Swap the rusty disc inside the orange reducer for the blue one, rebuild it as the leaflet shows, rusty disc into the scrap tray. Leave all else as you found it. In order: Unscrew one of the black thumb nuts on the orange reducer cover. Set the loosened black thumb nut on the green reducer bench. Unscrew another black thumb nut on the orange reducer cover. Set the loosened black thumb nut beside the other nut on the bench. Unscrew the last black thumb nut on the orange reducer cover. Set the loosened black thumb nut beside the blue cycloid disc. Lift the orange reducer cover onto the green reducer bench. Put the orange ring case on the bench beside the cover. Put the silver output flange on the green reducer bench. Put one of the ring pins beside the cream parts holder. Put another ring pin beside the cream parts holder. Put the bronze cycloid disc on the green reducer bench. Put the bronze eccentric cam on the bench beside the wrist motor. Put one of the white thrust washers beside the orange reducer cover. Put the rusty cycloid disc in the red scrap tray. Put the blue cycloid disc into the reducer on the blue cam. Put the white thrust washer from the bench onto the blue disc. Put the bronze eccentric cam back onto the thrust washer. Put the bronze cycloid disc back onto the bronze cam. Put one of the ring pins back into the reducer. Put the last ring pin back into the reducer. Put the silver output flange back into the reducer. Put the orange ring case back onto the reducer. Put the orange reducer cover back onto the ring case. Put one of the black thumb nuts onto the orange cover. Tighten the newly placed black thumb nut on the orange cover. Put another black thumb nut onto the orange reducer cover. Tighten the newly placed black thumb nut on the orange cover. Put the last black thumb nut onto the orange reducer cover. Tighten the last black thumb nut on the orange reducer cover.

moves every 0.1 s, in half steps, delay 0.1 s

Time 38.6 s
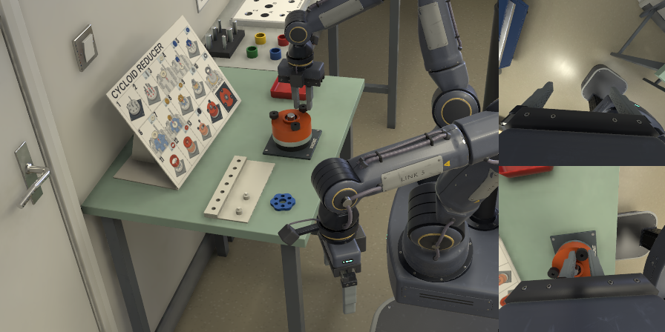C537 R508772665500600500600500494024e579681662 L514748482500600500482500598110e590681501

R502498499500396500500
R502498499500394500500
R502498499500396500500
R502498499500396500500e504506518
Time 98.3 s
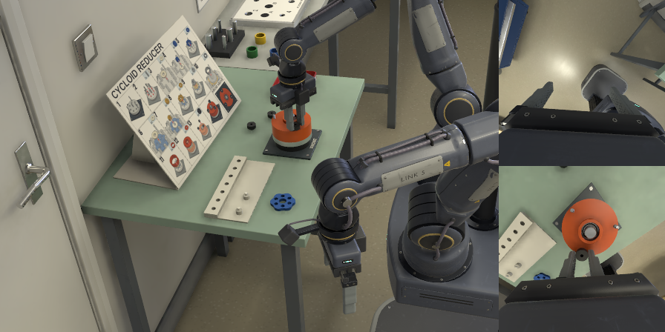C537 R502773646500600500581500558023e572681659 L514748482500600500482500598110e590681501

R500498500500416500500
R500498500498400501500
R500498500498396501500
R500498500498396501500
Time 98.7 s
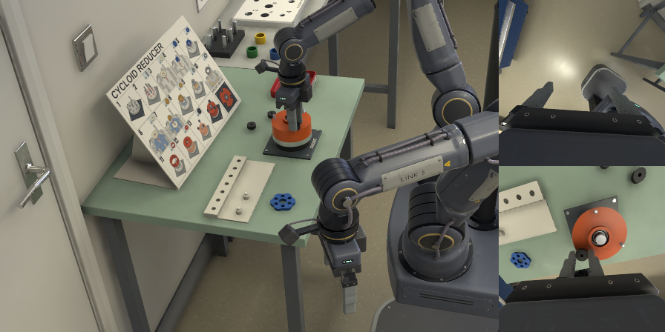C537 R502773646501600500517500599023e572683661 L514748482500600500482500598110e590681501

R500498500499398503500e500510523
R500498500499398503500
R500498500498398501500
R499498498498396501500
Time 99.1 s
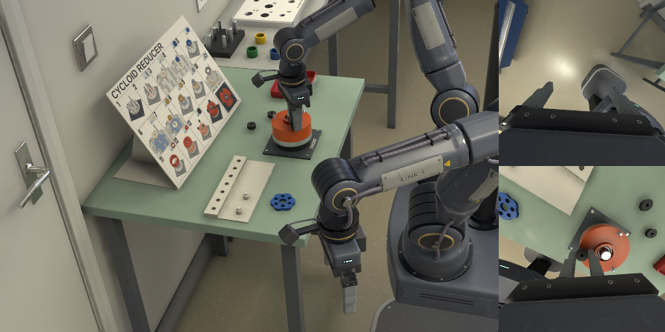C537 R502773647500600500444500583023e572685666 L514748482500600500482500598110e590681501

R499498498498398501500
R499498498498400501500
R499498498498398501500
R501498497498398501500
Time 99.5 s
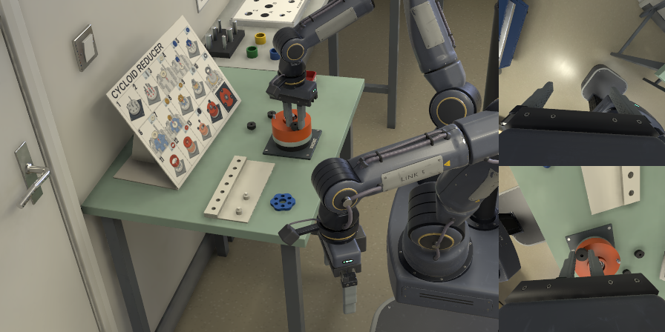C537 R502773647500600500403500522023e572687669 L514748482500600500482500598110e590681501

R501498497498398501500
R501498497498398501500
R501498497498398501500e498518524
R501498497498398501500
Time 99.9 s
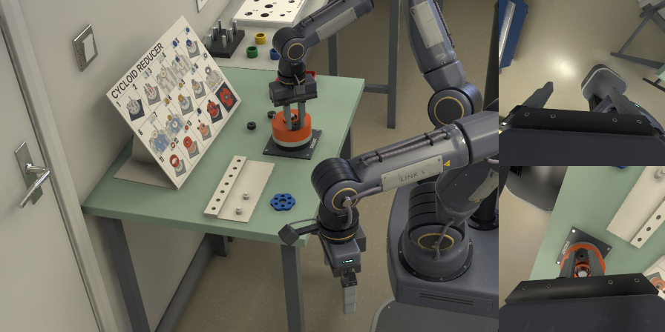C537 R502773647500600500414500449023e571689673 L514748482500600500482500598110e590681501

R501498497498398501500
R501498497498398501500
R502498499498404501500
R502498499498442501500
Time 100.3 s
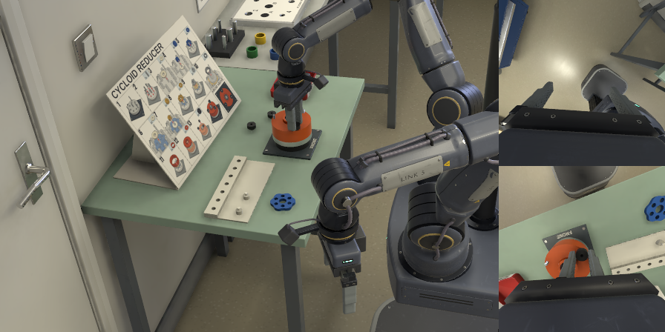C537 R502773647501600500467500405023e570693677 L514748482500600500482500598110e590681501

R502498499498478501500
hold
hold
R502498499498502501510
R502498499498502501508
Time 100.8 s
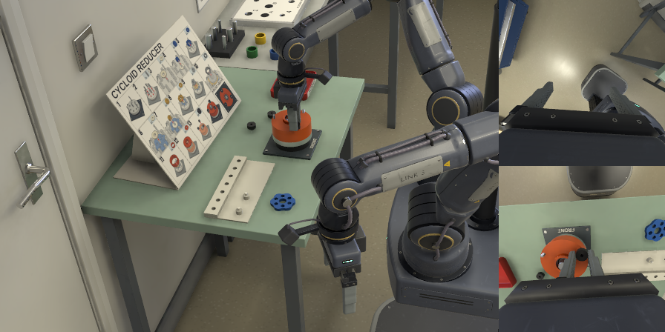C537 R502773646501600500471500404023e570693678 L514748482500600500482500598110e590681501

hold
hold
hold
hold
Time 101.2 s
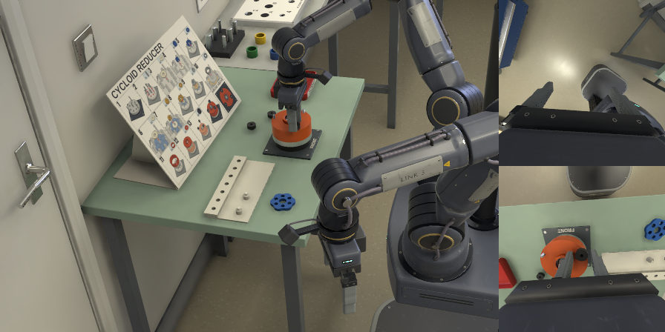C537 R502773646500600499471500404031e571693678 L514748482500600500482500598110e590681501

R502500499500506500500
R502500499500544500500
R502498499500584500500
R504498499500604500500
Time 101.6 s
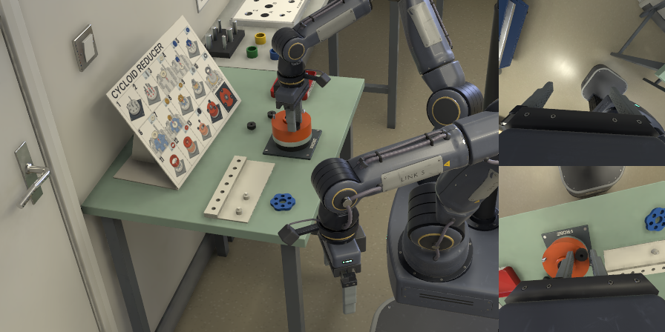C537 R502773646500600499435500424031e571692676 L514748482500600500482500598110e590681501

R503498501500606500500
R503498501500606500500
R502498499500606500500
R502498499502606499500e499490485
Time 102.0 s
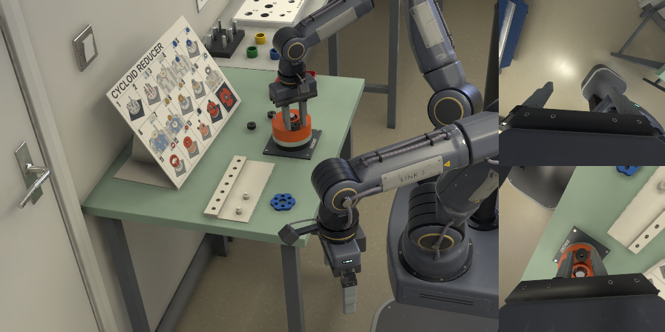C537 R502773646500600499401500484031e572688671 L514748482500600500482500598110e590681501

R503498501501604497500
R501500502500604500500
R502498499500606500500
R502498499500606500500
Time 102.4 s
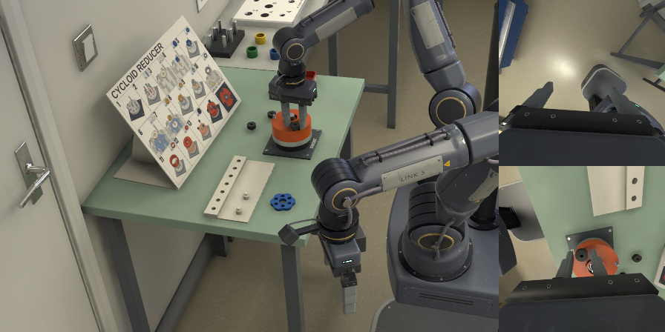C537 R502773646500600500425500567031e572686668 L514748482500600500482500598110e590681501

R502498499500606500500
R502500499500606500500
R502500499500606500500
R503498501500604500500
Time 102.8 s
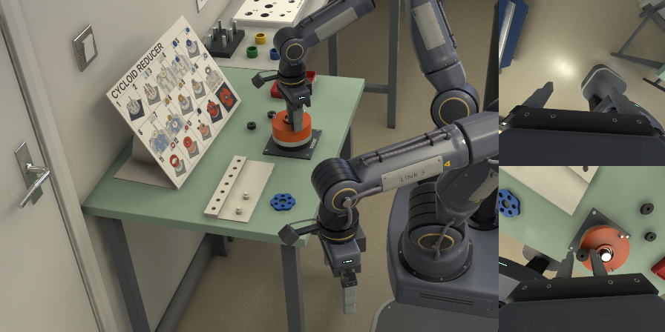C537 R502773646500600500495500600031e572684664 L514748482500600500482500598110e590681501

R503498501500606500500
R503498501500608500500
R502498499500604500500
R500498500500606500500
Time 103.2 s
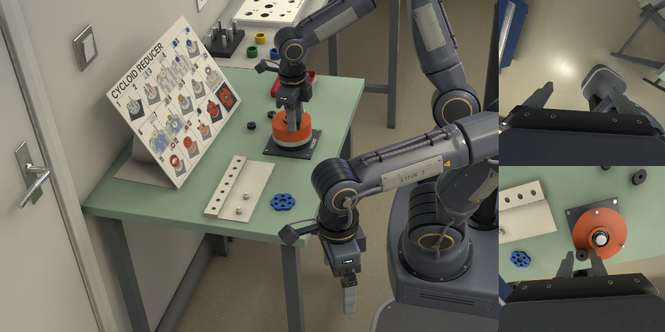C537 R502773646500600500561500580031e572682660 L514748482500600500482500598110e590681501

R500500500500604500500
R503500501500606500500e498498490
R503500501500608500500
R503498501500606500500
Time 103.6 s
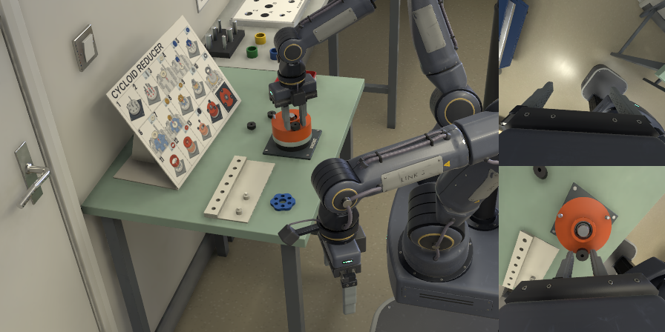C537 R502773646500600500600500503031e572681657 L514748482500600500482500598110e590681501

R502498499500606500500
R502498499500606500500
R503500501500608500500
R503500501500608500500
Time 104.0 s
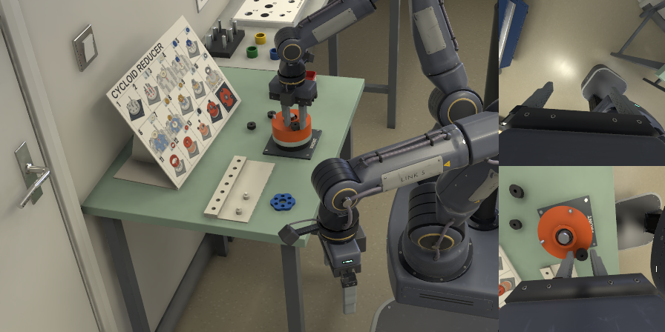C537 R502773646500600500572500430031e572679653 L514748482500600500482500598110e590681501

R502498499500598500500
R500498500500560500500
R501498502500522500500
R503500501
